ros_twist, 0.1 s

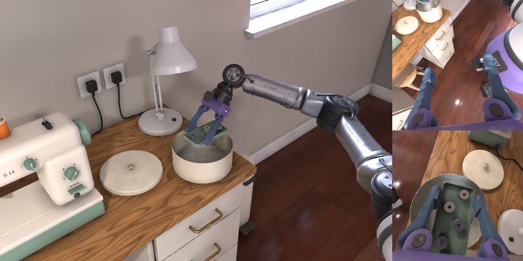R 505 -584 880, 49 49 -72, 70 -71 0, 69. L 393 52 1026, -15 -76 -63, -99 8 14, 100. Camera 424 331 1566, 8 -80 -59, -100 -9 -1

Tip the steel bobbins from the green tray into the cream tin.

right_twist: {linear: {x: -0.007, y: -0.012, z: -0.001}, angular: {x: 0.00, y: 0.00, z: 0.00}}
right_gripper: {position: 0.061}
left_twist: {linear: {x: 0.000, y: -0.001, z: 0.000}, angular: {x: 0.00, y: 0.00, z: 0.00}}
left_gripper: {position: 0.100}
